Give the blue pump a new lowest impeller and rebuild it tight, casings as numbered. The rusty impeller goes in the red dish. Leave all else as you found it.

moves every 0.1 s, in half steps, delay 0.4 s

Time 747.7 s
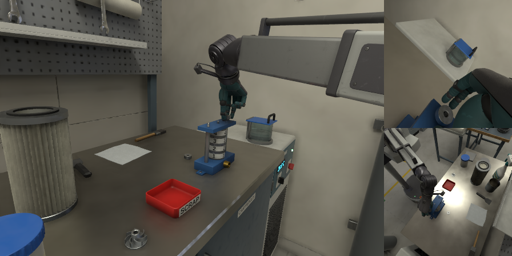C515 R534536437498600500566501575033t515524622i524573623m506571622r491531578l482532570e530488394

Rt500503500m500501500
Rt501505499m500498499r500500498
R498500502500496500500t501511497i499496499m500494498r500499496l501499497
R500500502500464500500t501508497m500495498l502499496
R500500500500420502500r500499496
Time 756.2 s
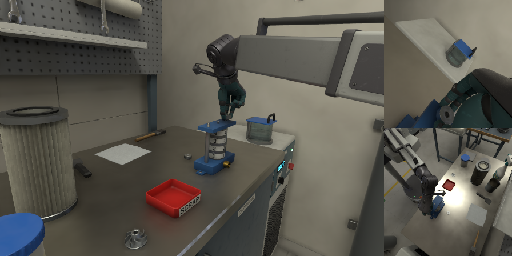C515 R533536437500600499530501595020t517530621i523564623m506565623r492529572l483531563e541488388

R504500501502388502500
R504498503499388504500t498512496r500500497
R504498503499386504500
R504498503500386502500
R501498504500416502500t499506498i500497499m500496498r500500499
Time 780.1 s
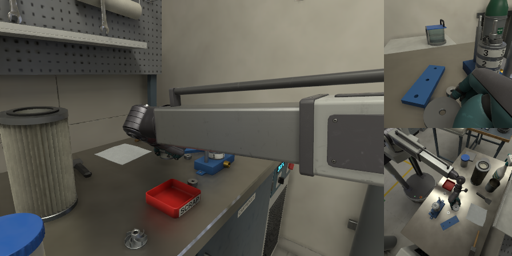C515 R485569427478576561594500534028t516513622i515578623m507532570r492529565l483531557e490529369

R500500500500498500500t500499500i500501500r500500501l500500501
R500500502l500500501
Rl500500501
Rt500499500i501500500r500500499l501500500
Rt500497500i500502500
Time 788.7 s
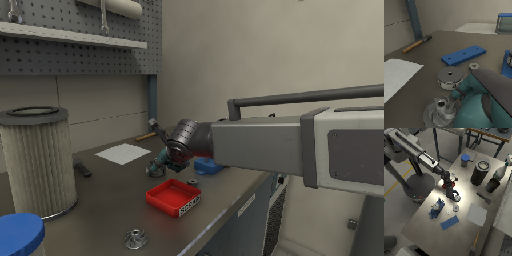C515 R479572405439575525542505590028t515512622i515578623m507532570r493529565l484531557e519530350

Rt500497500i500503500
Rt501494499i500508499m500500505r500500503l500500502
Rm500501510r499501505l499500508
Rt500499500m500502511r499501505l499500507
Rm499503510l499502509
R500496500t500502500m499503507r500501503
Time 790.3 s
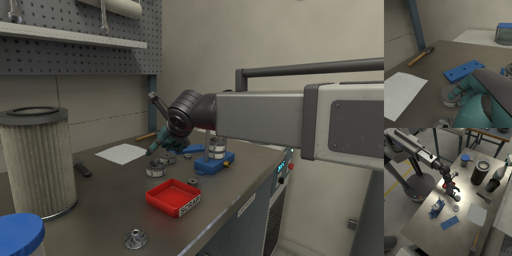C515 R479550405439575524542505591040t515507622i515588622m506536586r491532578l481532570e520509350

R581454525
R594476530
R598492531
R598500529
R598506529502500498500
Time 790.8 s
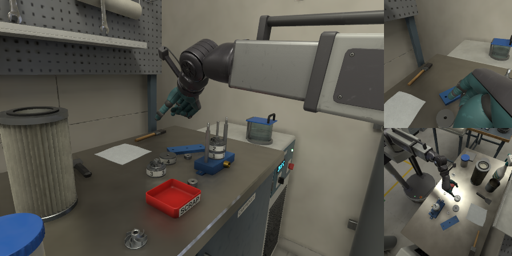C515 R490528408440576525542503591040t515507622i515588622m506536586r491532578l481533570e530492352

R598512531
R590530527
R577552524500502498500
R556574518501502496500
R534586511
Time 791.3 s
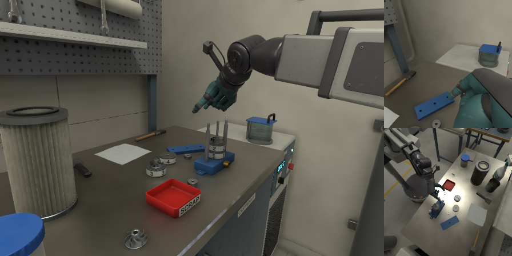C515 R516526415440576526541502591040t515507622i515588622m506536586r491532578l481533570e554493356

R515574505
R505552503
R500528502
R498510502502500498500
hold
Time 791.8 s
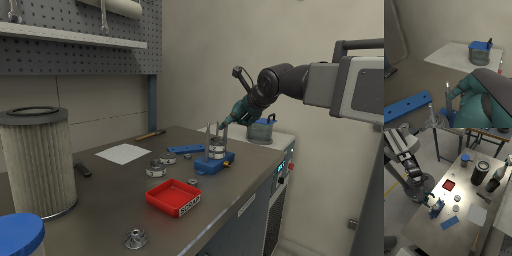C515 R532543420441576526542501591040t515507622i515588622m506536586r491532578l481533570e564507359

R500500500
R498502502
R490514508
R483528515
R478534518
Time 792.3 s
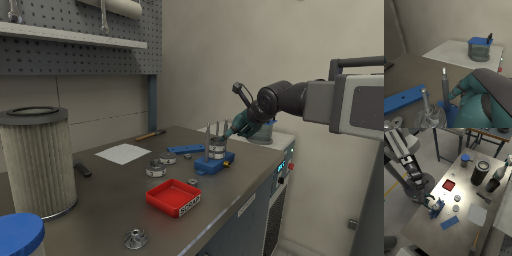C515 R533548420442576527542500591040t515507622i515588622m506536586r491532578l481533570e564510358

R478532518
R481526514
R486520509i500491501
R491514506t500504500i500487501
Rt500507500
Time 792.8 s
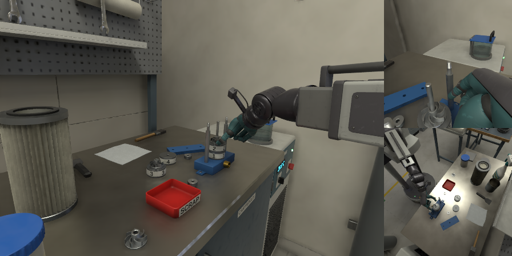C515 R529554423442577527542500591040t515507622i515588622m506536586r491532578l481533570e560516362

R500502502t500510500i500497500
R500502502t500506500
Rt500502500i501492500m500500499r500499499
Rt500508499i501484499m500498496r500499496l502499497
Rt501515498i502479498l502499496
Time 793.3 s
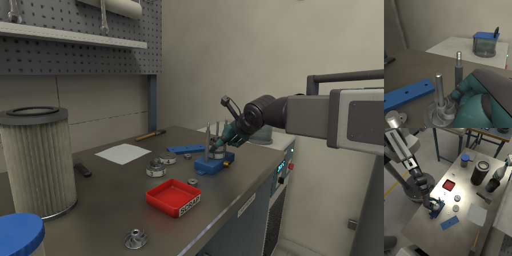C515 R526558425442576527542500591032t515510622i515579623m506536586r491532578l481533570e558518363

Rm500498496r500499496
Rt500519497i502478497m500498496r500499496l502500496
Rm500499496r500499496l502500496
R498500502m501499496r500499496l501500496
R498490500m501499496r500499496l501499496
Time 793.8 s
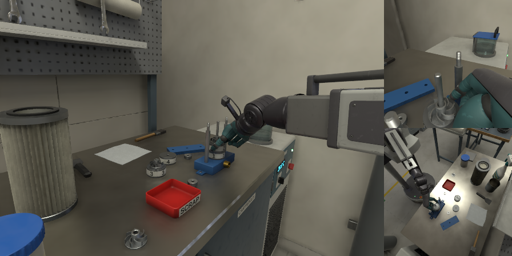C515 R527558425442576527542500591029t516511622i515577623m506534582r491531575l482531567e558518364

R498478500m500499496r500499496l501500496
R498458500t502519497m500499496r500499496l501500496
R500442500m500499496r500500496
R500432500m500500496r500500496l500500498
R498432500
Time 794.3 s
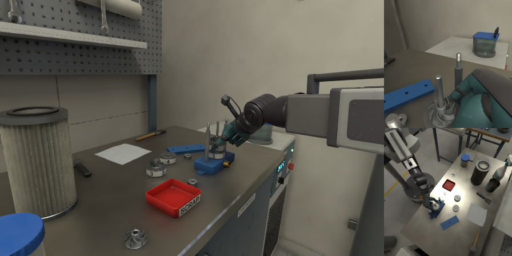C515 R526556425442577527542500591028t514512623i515577623m507532576r492529569l483531560e558517363

R498430500m500501498r500500497
R500432500
R500440500
R500454500
R500474502
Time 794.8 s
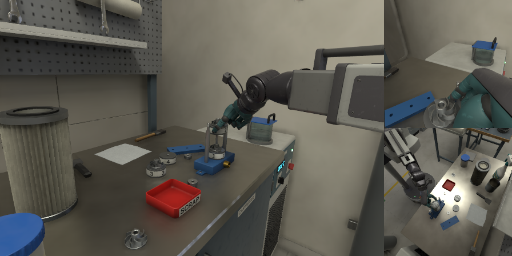C515 R527539425442577527542500591028t514512623i515577623m507532571r492529565l483531556e558503363

hold
hold
hold
R491500523500496500500t503519496m500500499r500500498
R482500547500490500500
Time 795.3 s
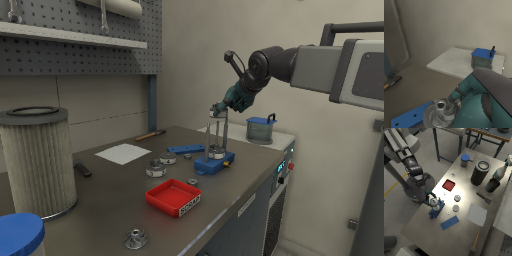C515 R526529425442577527542500591028t514511623i515577623m507533570r492528565l483531556e558495363

R474504574500484502500
R473512590500478502500
R484528597500474500500
R497542593500474500500
R513558582500474500500
R526572569500474500500
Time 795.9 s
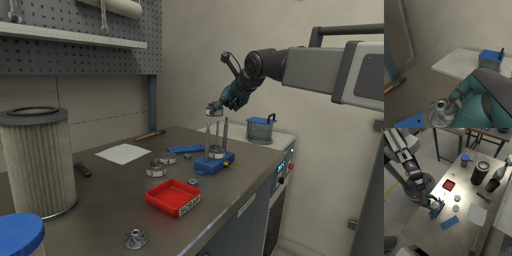C515 R522530436439576522534500594028t515511623i515577623m507533570r492528564l483531556e557496379

R538578555502476502500
R543582548502478502500
R544584544500480500500
R542580542500480500500
R534568532500484500500
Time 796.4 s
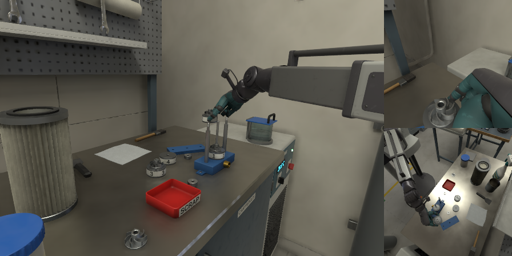C515 R524545457436577506510501599028t516511623i515577623m507533570r492528564l483531556e566510405

R524552521500488500500
R510540510
R505530505
R500520500
R500510500t501515497i502484498
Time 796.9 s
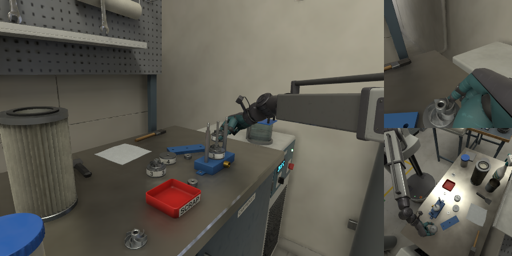C515 R535566467435576495493501600028t516511623i515577623m507533570r492528564l483531556e578527419

R498502500500498498500t500505500i500495500r500500499
R498500500t500499500i500501500r500500501
R498500500500498500500r499500500
Rt500499500r500500499
Ri501500500r500500499
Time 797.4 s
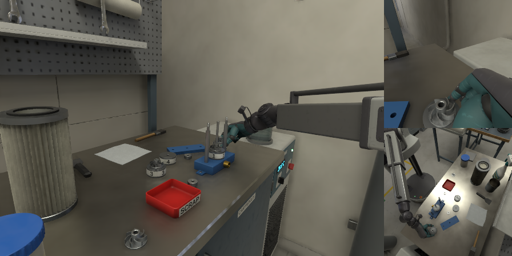C515 R536572468436576494492500600028t516511623i515577623m507533570r492528564l483531556e578531420

Rt500497500i500502500
Rt500495499i500508499m500500505r500500503l500499503
Rt500494499i500511499m500501510l500500505
Rt499497499i500507499m499502511r499502509l500501509
Rt499501500i500502500m499503510l500501506
R500496500t499503500m499503507r500501505l500500506
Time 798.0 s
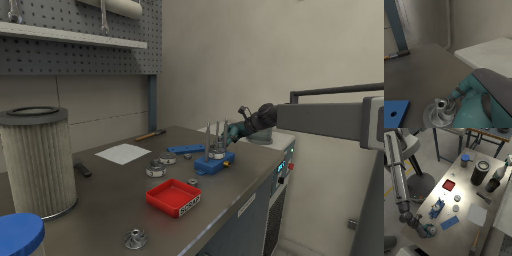C515 R536572468436576493490500600034t516508623i515581623m507532570r492528565l483531556e579531420

R500476498t500503500m500502505r500501503l500500505
R506454493500502500500i500499500r500501503
R518436473500508500500
R530426453500516500500m500500501r500501501l500501502
R537420440500520500500l500501502
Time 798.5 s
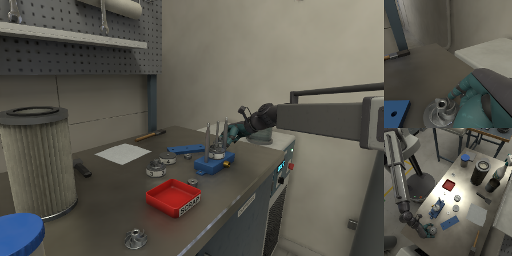C515 R536571468436576493490500600042t515505622i515589622m506536584r492530575l483531566e579529420

R537422432500520500500
R534430423500520500500l500501502
R528438416498522500500
R518454404498522500500
R506474395500520498500
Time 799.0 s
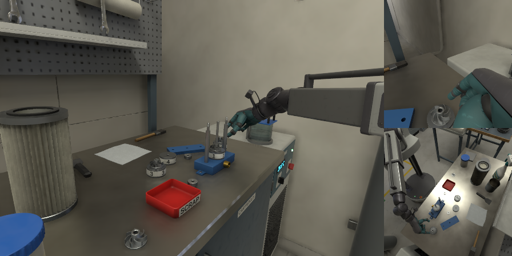C515 R543553458435576502502500600040t515507622i515588622m506536587r491532578l482532569e583513403

R487500395500522498500
R467524405498524500500
R445550431498524500500
R433564459500524500500
R439558481500518500500
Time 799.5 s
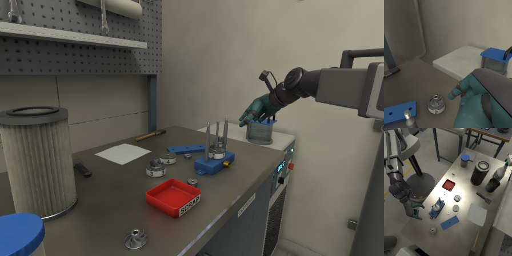C515 R548540433437577515522499598040t515507622i515588622m506536587r492532578l482532570e581504371

R454542494498512500500
R477522501498506500500
R491508502
hold
hold
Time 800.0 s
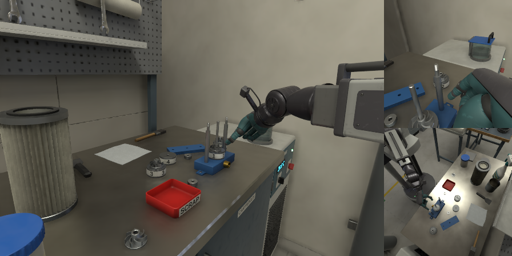C515 R534553420441576526540500591040t515507622i515588622m506536587r492532578l482532570e565515358

R492514509
R483528515
R478536518
R478534516
R481528512
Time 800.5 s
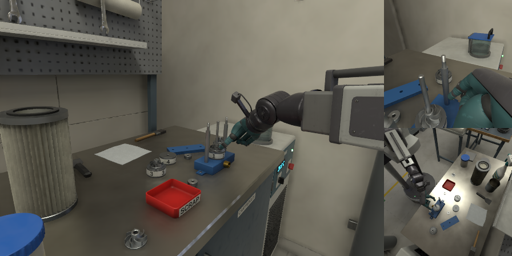C515 R532556421441577527542500591040t515507622i515588622m506536587r492532578l482532570e563516359

R486520509i500492501
R492512507t500504500i500488501
R497506505500502500500t500508500i500491500
Rt500510500i500502500
R498502502t500503501i500503500
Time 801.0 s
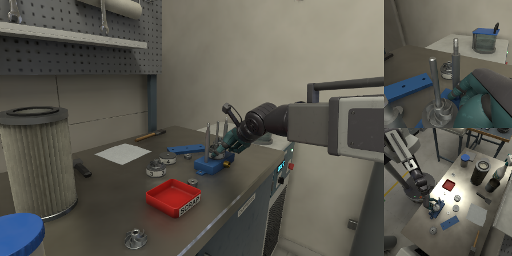C515 R527564424441577527542500591039t515507622i515586623m506536587r492532578l482532570e559523363

Rt501502500i501494500m500500499r500499498l500500499
Rt501510499i501485500m500498496r500499496l501499496
Rt501516497i501481499l502499496
Ri501485499m500498496r500499496l502500496
Rt501519496i502483498m500498496r500499496l502500496
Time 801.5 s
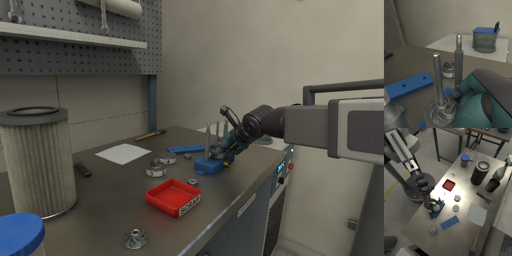C515 R526564425442576527543500590032t515512623i515582623m506536586r492532578l482532570e558524364

Rm500498496r500499496l501499496
R500498500t500518497m500499496r500499496l501499496
R500490502t500517497m500499496r500499496l500499496
R500476502i501482498m501499496r500499496
R500458500t503518497m501499496r500499496l500500498
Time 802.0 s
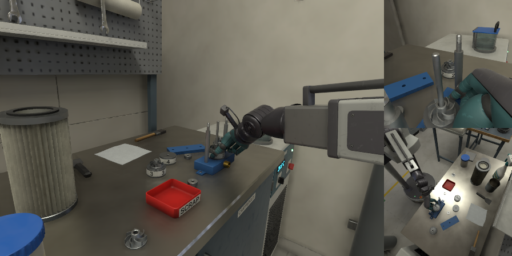C515 R526564425442576527543500590028t516513622i516578623m506533580r492530572l484531563e558524364

R500442500m500499496r500499496l500501498
R500434500
R500432500m500500497r500500496
R500432502
R498434502
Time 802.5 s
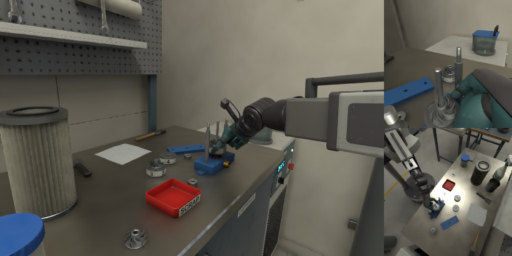C515 R526556425442577527543500590027t514513622i515578623m507531574r492528567l483530558e558517363

R500434500i502483498m500501498l501500500
R500436500
R500444502
R498456502
R500476502
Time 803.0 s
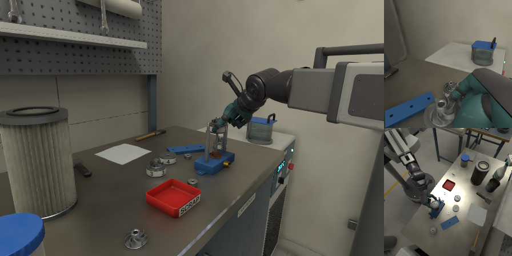C515 R526538425442577527543500590027t515512622i515578623m507532571r492528565l483531557e558502363

R500492500
hold
hold
R521498496
R546498493
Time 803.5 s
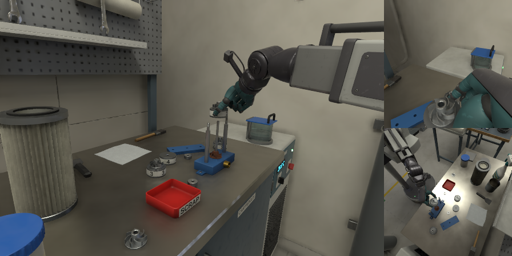C515 R526529425442577527543500590028t515512622i515578623m507532569r492528564l483531556e558495363

R570508498
R580524510
R572544529
R554562546
R539570559
R530572563
